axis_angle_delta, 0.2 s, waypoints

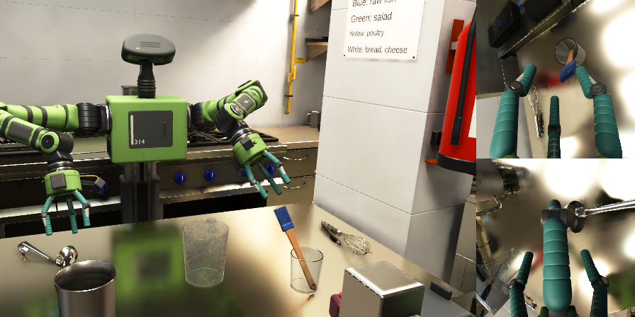R 530 -287 99, 51 8 -85, -54 -74 -40, 88. L 716 186 225, 67 32 -67, 15 -94 -29, 62. Camera 1552 -298 538, -88 40 -24, 40 92 4

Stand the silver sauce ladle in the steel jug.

right position: 0.4 0.0 -1.3; rotation: -0.67 0.52 0.53 0.1
left position: 0.0 0.0 0.0
